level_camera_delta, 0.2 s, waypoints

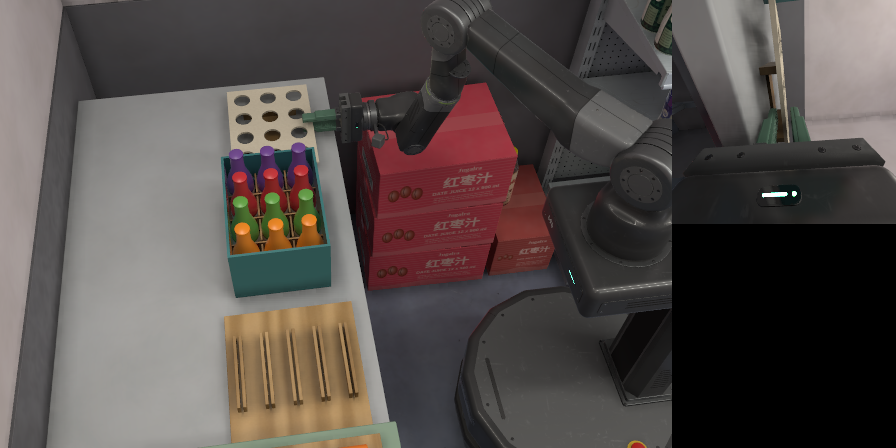R -68 1219 1215, -99 0 -14, 0 -100 0, 18. Base. Camera 1238, 0 79 61, 100 0 0

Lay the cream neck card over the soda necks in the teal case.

R500499501500500500482 B500500500
